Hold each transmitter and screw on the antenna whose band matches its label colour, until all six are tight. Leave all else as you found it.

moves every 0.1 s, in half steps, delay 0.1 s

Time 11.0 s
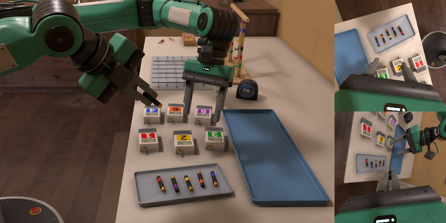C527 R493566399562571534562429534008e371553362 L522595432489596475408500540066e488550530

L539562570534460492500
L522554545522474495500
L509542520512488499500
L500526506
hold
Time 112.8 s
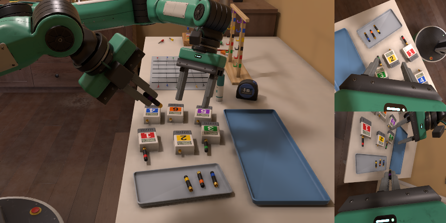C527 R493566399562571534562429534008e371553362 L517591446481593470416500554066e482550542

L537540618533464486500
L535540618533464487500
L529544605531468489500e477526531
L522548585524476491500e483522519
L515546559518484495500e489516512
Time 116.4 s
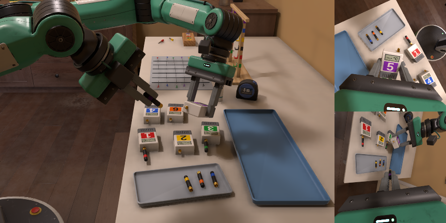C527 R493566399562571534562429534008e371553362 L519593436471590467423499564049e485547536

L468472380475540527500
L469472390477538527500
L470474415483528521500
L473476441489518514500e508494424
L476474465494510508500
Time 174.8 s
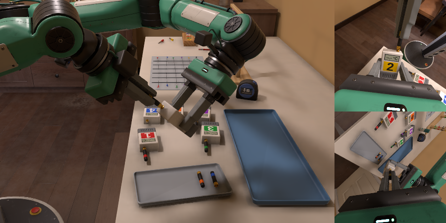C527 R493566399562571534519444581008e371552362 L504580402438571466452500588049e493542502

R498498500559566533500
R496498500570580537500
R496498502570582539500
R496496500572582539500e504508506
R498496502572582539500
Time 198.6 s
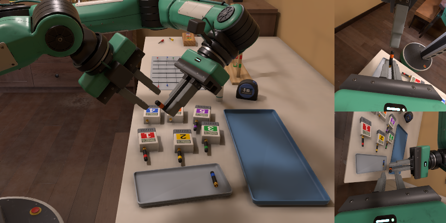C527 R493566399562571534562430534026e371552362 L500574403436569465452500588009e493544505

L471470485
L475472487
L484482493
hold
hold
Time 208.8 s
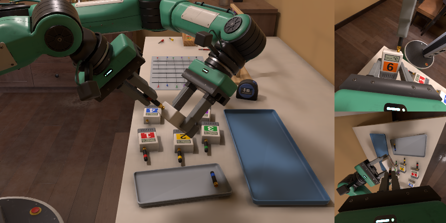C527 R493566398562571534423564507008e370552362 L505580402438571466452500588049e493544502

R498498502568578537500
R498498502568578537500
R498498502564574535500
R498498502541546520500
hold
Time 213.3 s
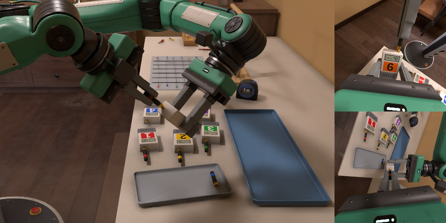C527 R493566398562571534559430540008e371552362 L505580401438571466452500588049e493544502

R498498500574582539500
R496498500572582539500e506508506
R496496502572582539500
R496498502572582537500
R496496502572582539500
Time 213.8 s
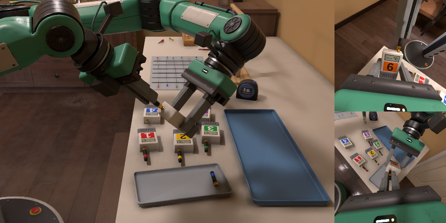C527 R493566398562571534573466440008e371552362 L504580401438571466452500588049e493544502

R496498502574582539500 L496496500498500502500
R498498502572584539500
R496498502572582539500
R496498502572582537500
R496498502572582539500
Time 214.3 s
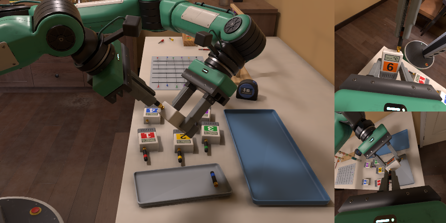C527 R493566398562571534504540409008e371551362 L504580401438571466452500588049e493544502

R496496502574582539500
R498498502574582539500
R496498502572582539500e506508506
R496498502572582539500
R496498502574582539500
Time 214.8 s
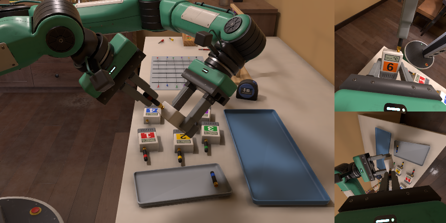C527 R493566398562571534431570480008e371552362 L504580401438571466452500588049e493544502

R498498502574582539500
R498498502572582539500
R496496502572582539500
R496496502568576535510
R496498502543548522508
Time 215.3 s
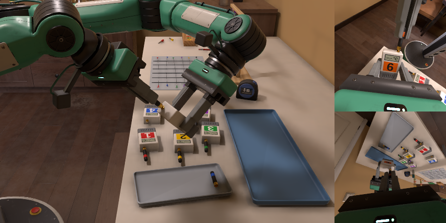C527 R493566398562571534436520575008e371551362 L504580401438570466452500588049e493544502

hold
L498498502
R498496500494494496500
R498496500469464483500
R496496502441434467500
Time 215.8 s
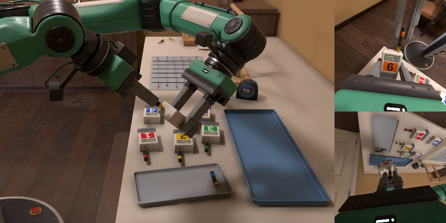C527 R493566399562571534451501587016e371551362 L504580401438570466452500588049e493544502

R496498502430420461500
R496498500428418461500
R496498500428418461500
R496496502428418459500
R496496502428418459500
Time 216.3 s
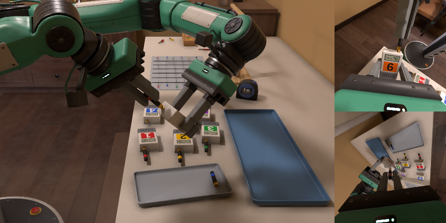C527 R493566399562571534422560516016e371551362 L504580401438570466452500588049e493544502

R496498500428418459500
R498498500428418461500
R498498500428418461500
R496498502428418459500
R496498502426418459500
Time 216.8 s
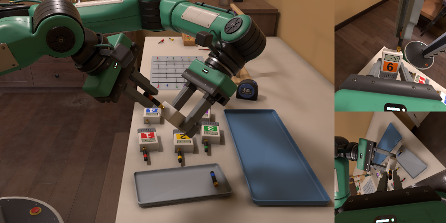C527 R493566399562571534475559423016e371551362 L504580401438570466452500588049e493544502

R496496500426418459500
R496496500428418461500
R496498500428418461500
R498498502428416459500
R496498502428416459500
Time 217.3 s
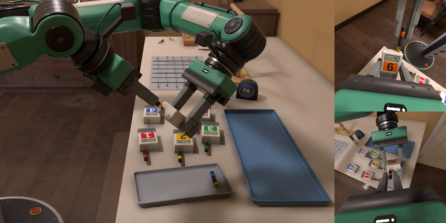C527 R493566399562571534556490418016e371552362 L504580401438570466452500588049e493544502

R496498500428418461500
R496498500428418461500
R496496502428418461500
R496498502428418459500
R496498500428418459500
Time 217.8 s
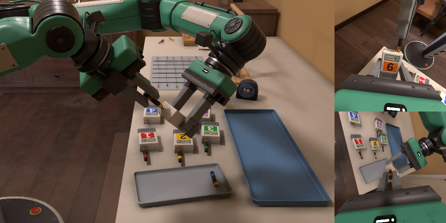C527 R493566399562571534574433506016e371552362 L504580401438570466452500588049e493544502

R498498500428418461500
R498496500432424463500
R496498502457452476500
hold
hold
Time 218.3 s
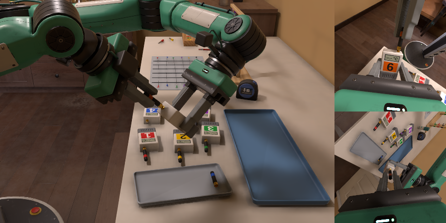C527 R493566399562571534520444580016e371552362 L504580401438570466452500588049e493544502

hold
R498496500500500500484
hold
R496498502
hold
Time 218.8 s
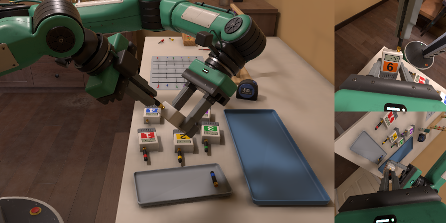C527 R493566398562571534519444581008e371552362 L504580401438570466452500588049e493544502

R496498502518520509500
R496498502547552524500
R496496502566574535500e506510506
R496496502572580539500
R496498502574582539500
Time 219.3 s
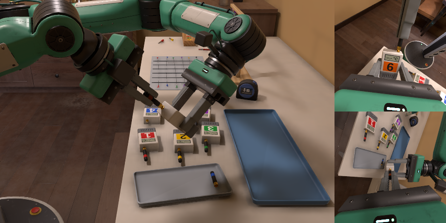C527 R493566399562571534559430540008e371552362 L504580401438570466452500588049e493544502

R496498502574582539500
R496498502572582539500
R496496502574582539500
R496496502574582537500
R496498502572582537500 L498496500500500500500
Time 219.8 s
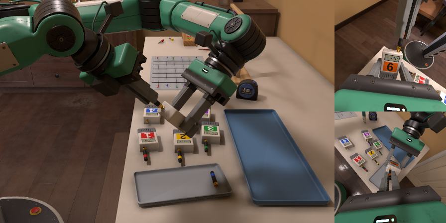C527 R493566399562571534572466440008e371552363 L504580402438571466452500588049e493544502

R496498502572582537500
R496496500574582539500
R496496502574582539500
R496498502572582539500
R496498502572582539500
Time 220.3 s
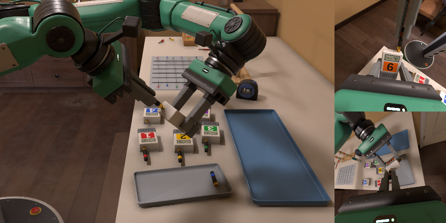C527 R493566399562571534503540409008e371552362 L504580401438571466452500588049e493544502

R496498502572582539500
R496498502572582539500
R496496502572582539500
R496496500574582539500 L496496500
R496498502574582539500
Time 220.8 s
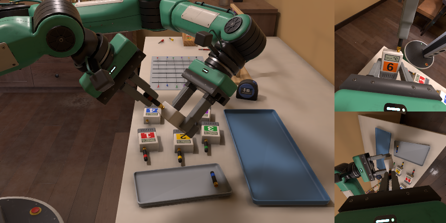C527 R493566399562571534431569480008e371551362 L504580401438571466452500588049e493544502

R496498502572582539500
R496496502572582539500
R498496502574582539500e508508508
R498498502574582539500
R496498502557564529510
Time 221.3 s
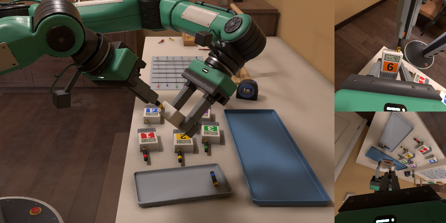C527 R493566399562571534436520575008e371551362 L504580401438571466452500588049e493544502

R496498502525530513508
hold
hold
R496498500484480489500
R496498500455446474500
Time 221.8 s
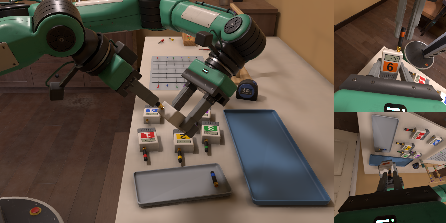C527 R493566399562571534451501587016e371551362 L504580401438570466452500588049e493544502

R496498500434424463500
R496498500428420461500
R496498500428418459500
R498496502428418459500
R498496502428418461500
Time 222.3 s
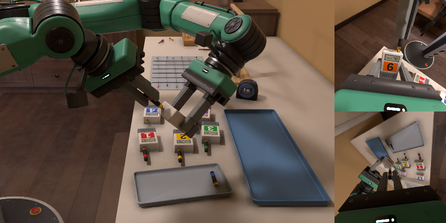C527 R493566399562571534422561516016e371552362 L504580401438570466452500588049e493544502

R496498502426418461500
R496498500428418459500
R496498500428418459500
R496498500428418459500
R496496500428418459500
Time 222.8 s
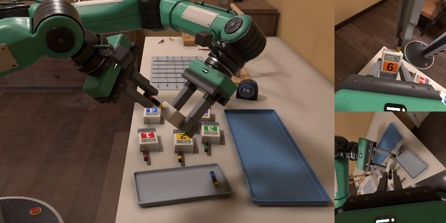C527 R493566399562571534475559423016e371552362 L504580401438570466452500588049e493544502

R496496500428418461500
R496498502426418461500
R498498502428418459500
R498496500428418459500
R496498500428418461500
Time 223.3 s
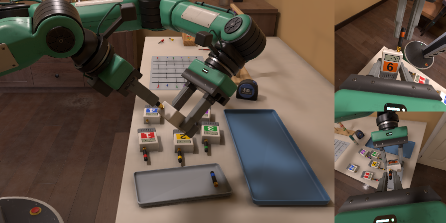C527 R493566399562571534556490418016e371552362 L504580401438570466452500588049e493544502

R496498502428418461500
R496498502428418459500
R496498502428418459500
R496498500426418461500
R496496500426418461500
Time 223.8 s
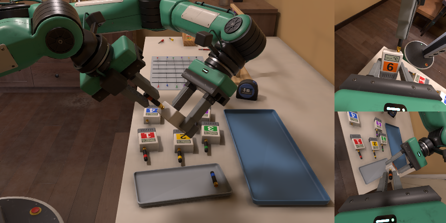C527 R493566399562570534573432505016e370552362 L504580401438570466452500588049e493544502

R498496502428418461500e508510510
R498496502428418461500
R496498502443436469484
R496496500473470485500
hold
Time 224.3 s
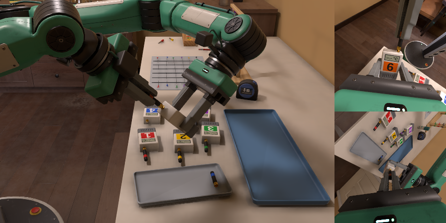C527 R493566399562571534520444580009e371553362 L504580401438570466452500588049e493545502

hold
R496498502518518509500
R496498502547552526500
R496498502566574537500
R496498502572582539500
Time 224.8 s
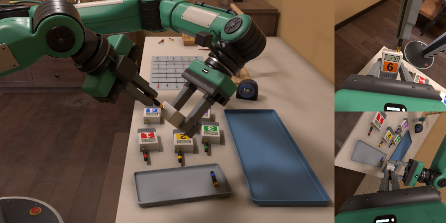C527 R493566399562571534546433558008e371553363 L504580401438570466452500588049e493545502

R496498502574582539500
R496496502574582539500
R496496502572582539500
R496498502572582537500
R496498502574582537500
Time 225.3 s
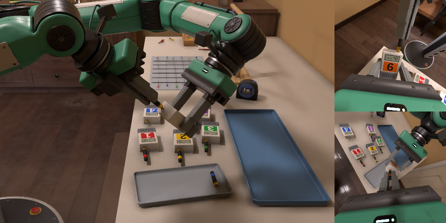C527 R493566399562571533577453458008e371552363 L504580401438571466452500588049e493544502

R496498500574582539500
R498496500574582539500
R498496502572582537500
R496498502572582537500
R496498502572582539500e504510506
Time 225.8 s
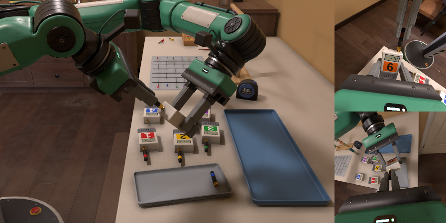C527 R494566399562571534521526406008e371551362 L504580401438571466452500588049e493544502

R496498502574582539500
R496498502572582539500
R496498502572582539500
R496496502574582539500
R496496502574582539500
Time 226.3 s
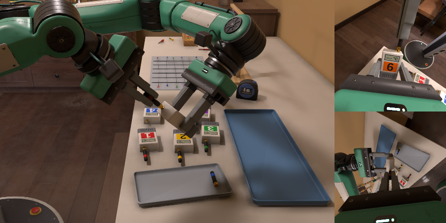C527 R493566399562571534441570461008e371552362 L504580401438571466452500588049e493544502

R496496502572582539500
R496498502572582539500
R496498502574582539500
R496496502574582539500
R496496502572582539500
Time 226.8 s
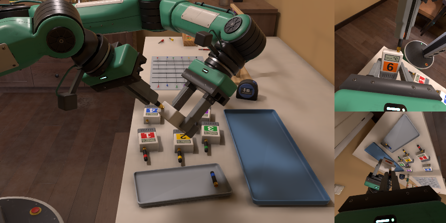C527 R493567399562571534428534560008e371552362 L504580401438571466452500588049e493544502

R498496502557562529500
R498498502527530513500
hold
hold
R496496502500500498510
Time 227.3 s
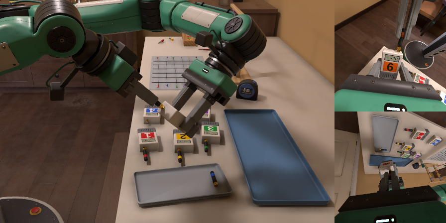C527 R494566399562571534453499588008e371551362 L504580401438571466452500588049e493544502

R496496502500500498508
hold
hold
R496498500496494498500
R496498500471466485500 L496494500
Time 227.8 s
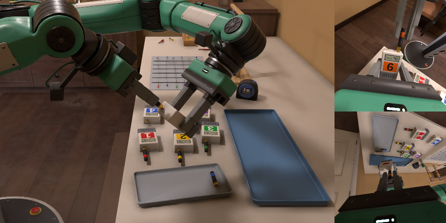C527 R493566399562571534453500588016e371551362 L504580401438570466452500588049e493544502

R496498500443436469500 L494492500
R496498502434424463500 L490490498
R496496502432422461500 L490490498
R498496500432422461500 L490490498
R498498500430422461500 L490488498
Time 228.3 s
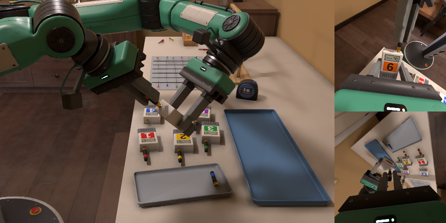C527 R493566399562571534422554530016e371551362 L503579401438571466452500588049e493544502

R496498502430422461500 L490488498
R496496502432422461500 L490490498
R496496500432422463500 L492490498
R496498500430422463500 L492490498
R496498502430422461500
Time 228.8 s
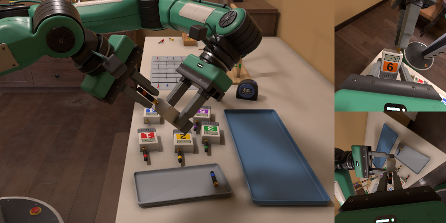C527 R493566399562571534460566436016e371552362 L501577400438571466452500588049e493543502

R496498502432422461500
R498498500432422461500
R498498500432422463500
R496498500430422463500
R496496502432422461500
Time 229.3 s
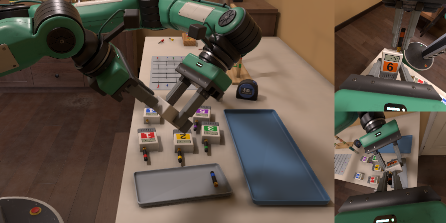C527 R494567399562571534539509409016e371552362 L501576400438570466452500588049e493543502

R496496502432420461500
R496498500430422463500
R496498500430422463500
R496496502432422461500
R498496502432422461500
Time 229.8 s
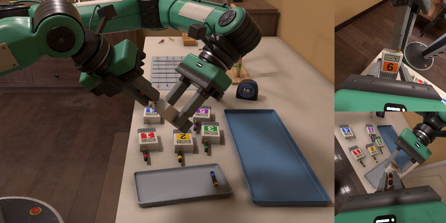C527 R493566399562571534578443476016e371552362 L501576400438570466452500588049e493543502

R498498500432422463500
R496498500430422463500
R496498500430420461500
R496498500432422463500
R496498502436428465484
